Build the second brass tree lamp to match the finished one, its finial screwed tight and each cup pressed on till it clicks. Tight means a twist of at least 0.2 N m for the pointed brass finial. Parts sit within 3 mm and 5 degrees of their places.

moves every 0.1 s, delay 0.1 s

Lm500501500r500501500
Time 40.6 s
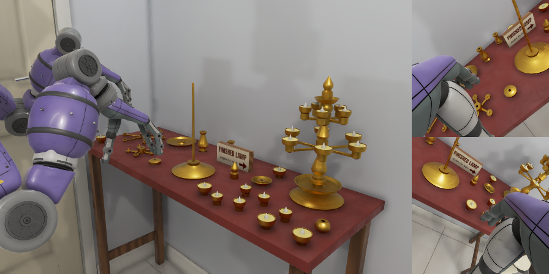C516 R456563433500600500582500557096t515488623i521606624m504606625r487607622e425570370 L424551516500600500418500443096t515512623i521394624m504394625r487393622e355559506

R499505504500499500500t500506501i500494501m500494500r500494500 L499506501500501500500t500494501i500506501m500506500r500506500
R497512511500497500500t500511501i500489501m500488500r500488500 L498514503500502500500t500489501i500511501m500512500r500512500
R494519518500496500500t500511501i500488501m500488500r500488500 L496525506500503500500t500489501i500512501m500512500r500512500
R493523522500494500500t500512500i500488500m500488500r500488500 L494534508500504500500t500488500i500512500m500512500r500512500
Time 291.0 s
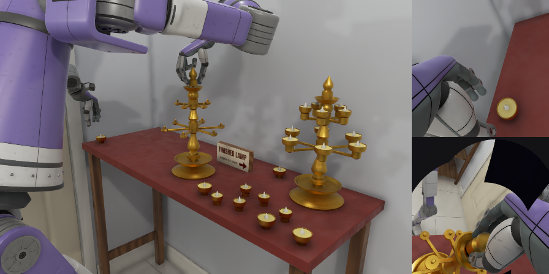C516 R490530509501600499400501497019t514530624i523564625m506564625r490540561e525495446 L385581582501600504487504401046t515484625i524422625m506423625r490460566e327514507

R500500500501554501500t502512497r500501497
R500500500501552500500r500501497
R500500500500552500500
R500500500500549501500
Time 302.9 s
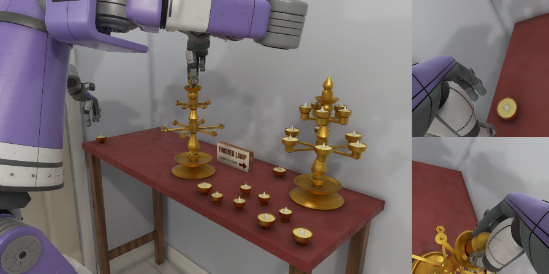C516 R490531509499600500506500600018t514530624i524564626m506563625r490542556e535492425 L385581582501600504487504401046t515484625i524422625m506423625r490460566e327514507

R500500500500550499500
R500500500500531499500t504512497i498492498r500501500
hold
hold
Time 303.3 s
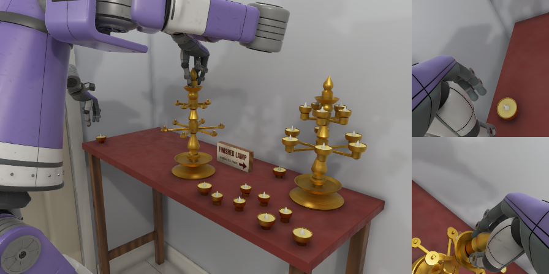C516 R490531509499600501566500575018t514530624i524563626m506562625r490543556e529494439 L385581583501600504487504401046t515484625i524422625m506423625r490460566e327514507

hold
Rt502510497i499494498m500497498
Rt501503499i500498499m500499499
Rt500499500i500501500m500501500
Rt500499500i500501500m500501500
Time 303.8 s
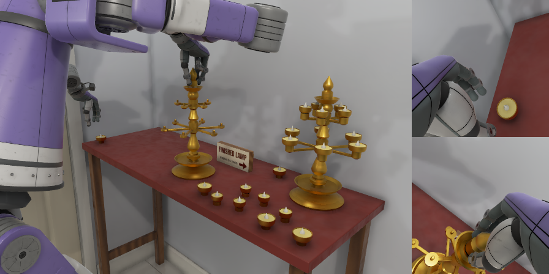C516 R490531509500600500566500575020t514528624i524564626m506563625r490543556e529494440 L385581582501600504487504401046t515484625i524422625m506423625r490460566e327514507

Rt500498500i500502500m500502500
Rt500498500i500503500m500503500
Rt500497500i500504500m500504500
Rr500499502
Rt501499500i500501500r500499505
Rr500499505
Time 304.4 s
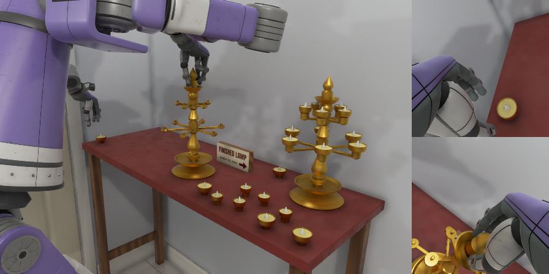C516 R490531509500600500566500575028t514525625i524569626m506567625r490543556e529494440 L385581582501600504487504401046t515484625i524422625m506423625r490460566e327514507

R500500500500497500500i500499500r500499505
R500500500500479500500t500501500r500499505
R500500500500459500500r500499504
R501500500500450500500r500499503e515495461
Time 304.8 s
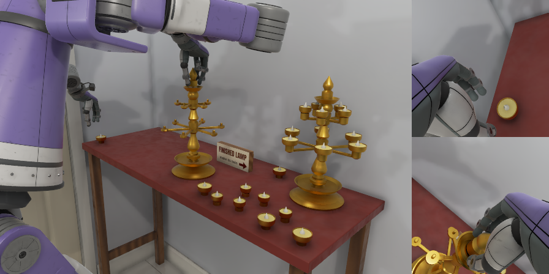C516 R489531509500600500556500583028t515525625i524568626m506568625r490541563e530494437 L385581583501600504487504401046t515484625i524422625m506423625r490460566e327514507

R501500500500448501500
R501500500500448501500
R501499500501450501500
R501499501501449501500
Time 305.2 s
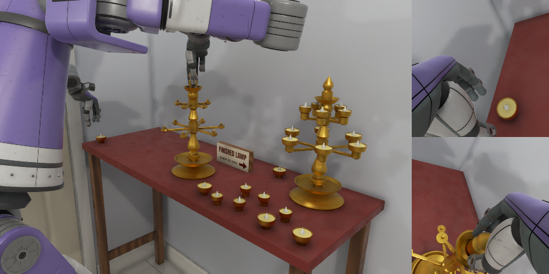C516 R490531509500600499484501599027t515526625i524568626m506568625r490540566e535492424 L385581582501600504487504401046t515484625i524422625m506423625r490460566e327514507

R501500501501450501500
R500500501500449501500
R500500501500448501500
R499500501500447500500
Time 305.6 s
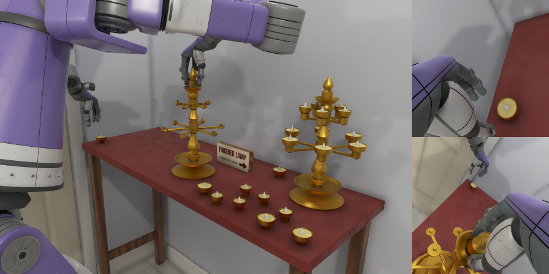C516 R490531509500600500415500553027t515526625i524568626m506568625r490540566e532495432 L385581582501600504487504401046t515484625i524422625m506423625r490460566e327514507

R499500500500447500500e482496542
R500499500500447500500
R500500500500449499500
R500500500499466499500
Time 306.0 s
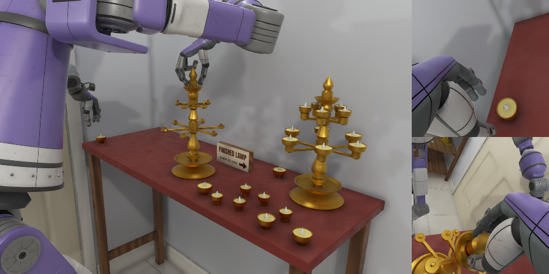C516 R490531509499600500401499487027t515526625i524568626m506568625r490540566e526494445 L385581582501600504487504401046t515484625i524422625m506423625r490460566e327514507

R500500500499485499500
hold
hold
Rt500502500i500497500m500499500
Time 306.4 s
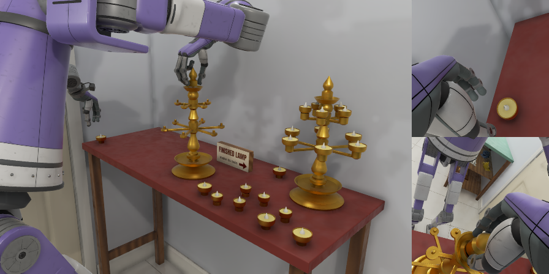C516 R490531509499600500409499458027t515526625i524568626m506568625r490540566e521493453 L385581583501600504487504401046t515484625i524422625m506423625r490460566e327514507

Rt500505500i500494500m500496501
Rt500505500i500494500
Rt500501500i500494500m500495500
R500500500500501500500t500502499i500497499m500498499
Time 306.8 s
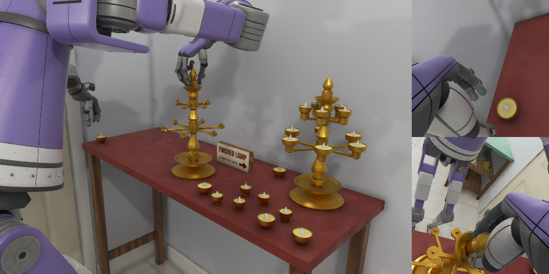C516 R490531509500600500409499458021t515528625i524564626m506565626r490540566e521493453 L385581583501600504487504401046t515484625i524422625m506423625r490460566e327514507

R500500500500517500500t501507498i499496498m500497498r500500499
R501500500500538499500t501513497i499494498m500495498r500500497e520503469
R501500500500550500500t502515496i499493498m500495498
R500500500500552501500i498492498r500500497
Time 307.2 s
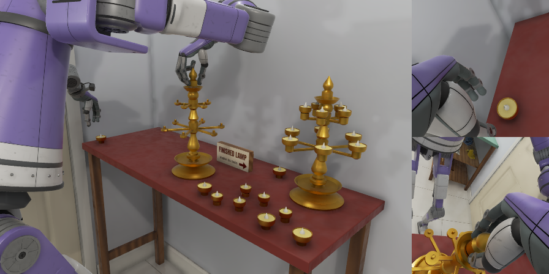C516 R490531509501600500401500484019t515529624i524563626m506564625r490540565e525494447 L385581583501600504487504401046t515484625i524422625m506423625r490460566e327514507

R500500500500553501500m500494498r500500497e519499456
R500500500501554500500
R500500500501551500500r500500497
R500500500501551500500
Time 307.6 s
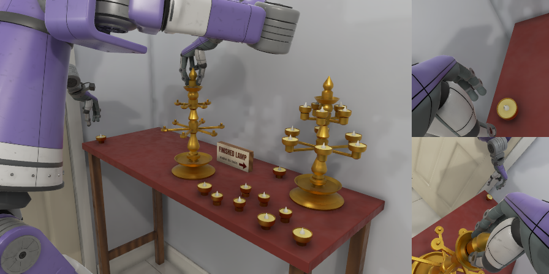C516 R490531509500600499418501558018t515530624i524563626m506563625r490540561e533494429 L385581582501600504487504401046t515484625i524422625m506423625r490460566e327514507

R500500500500550501500m500495498r500501497
R500500500500550501500e500505498
R500500500500551500500
R500500500500551500500r500501498
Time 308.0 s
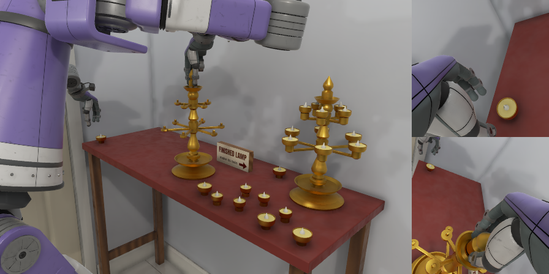C516 R490531509500600500480500598018t515530624i524563626m506563625r490541558e535493423 L385581582501600504487504401046t515484625i524422625m506423625r490460566e327514507

R500500500500552500500e490501533
R500501500500553499500e485498542
R500500500500540499500
R500500500500519499500
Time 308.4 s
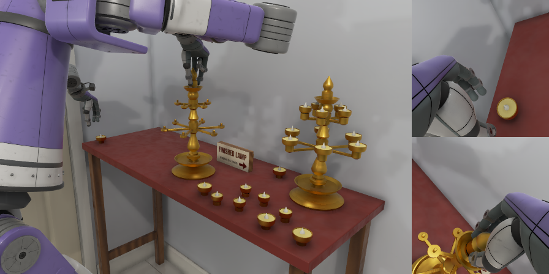C516 R490531509499600501553500585018t515530624i524563626m506563625r490542556e531494435 L385581582501600504487504401046t515484625i524422625m506423625r490460566e327514507

R501500500499505499500
hold
Rt502508498i499494498m500497499r500501500
Rt501504499i500497499m500499499
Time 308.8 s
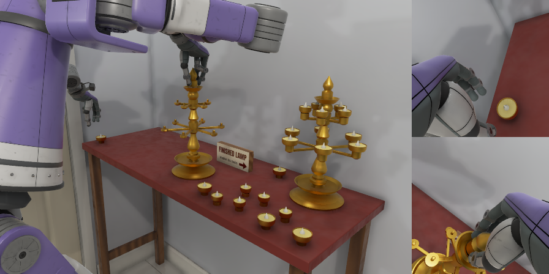C516 R490531509500600501566499575018t515530624i524563626m506563625r490542556e529494440 L385581582501600504487504401046t515484625i524422625m506423625r490460566e327514507

Rt499500500i500501500m500501500r500499500
Rt500499500r500499500
Rt500499500i499502500m500502500
Rt500498500i500502500m500502500
Rt500498500i500503500m500503500
hold
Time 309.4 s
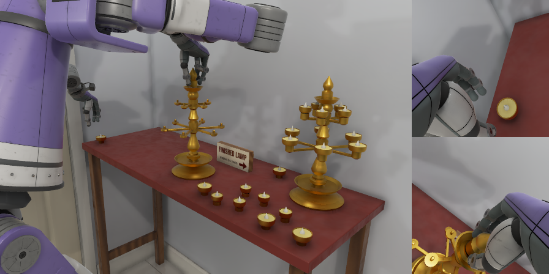C516 R490531509500600501567499575025t515526624i524566626m506566625r490542556e529494440 L385581582501600504487504401046t515484625i524422625m506423625r490460566e327514507

Ri500503500r500500502
Ri500501500r500499505
Rr500498506
R500500500500487501500r500498506
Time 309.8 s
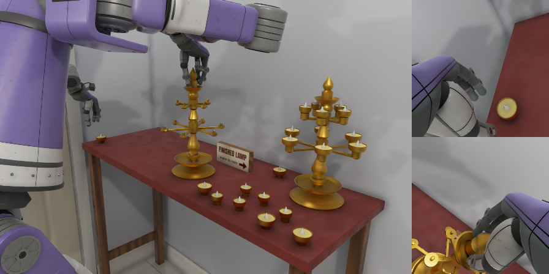C516 R490531509500600501566499575027t515526624i524569626m506567625r490541559e529494440 L385581582501600504487504401046t515484625i524422625m506423625r490460566e327514507

R500501500500466501500r500499505
R500500499500451500500r500500504e516495460
R501499499500448500500i500499499
R501499500500448501500
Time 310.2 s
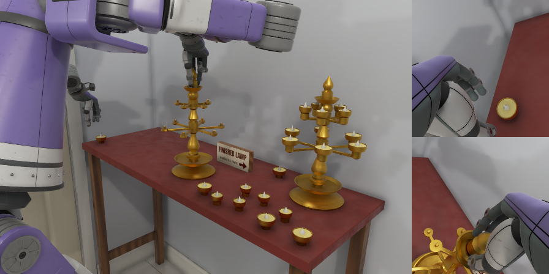C516 R490531509500600499520500598027t515526624i524568626m506567625r490540565e533493430 L385581582501600504487504401046t515484625i524422625m506423625r490460566e327514507

R500500501501449501500m501500500
R501500501501450501500
R501499501501450501500
R500499501500450501500
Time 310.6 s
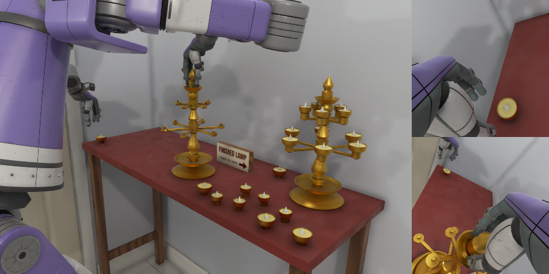C516 R490531509500600500448501585027t515526624i524567625m507567625r490540566e535493423 L385581582501600504487504401046t515484625i524422625m506423625r490460566e327514507

R499500501500448501500
R499500501500447501500e487502537
R500500500500447500500
R500500500500447499500
